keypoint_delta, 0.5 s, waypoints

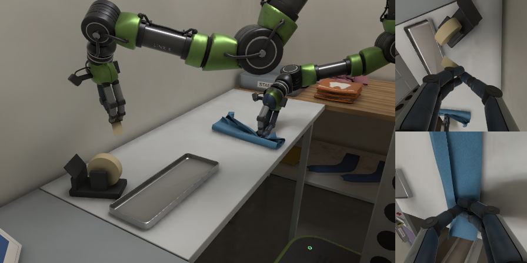R 217 443 1027, -35 85 -40, 56 53 64, 0, tips 0 -3 145, 12 2 145, -12 1 146. L -209 301 796, 18 98 -5, -62 15 77, 0, tips 0 6 146, 12 -3 146, -12 -3 148. Base. Camera 470, 0 39 92, 100 -1 0

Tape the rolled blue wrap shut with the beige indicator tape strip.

R500502500500500500500500500t500509496i500494497m500493497 L613509592433491438400483432t500487494i500508496m500511495 B500500500
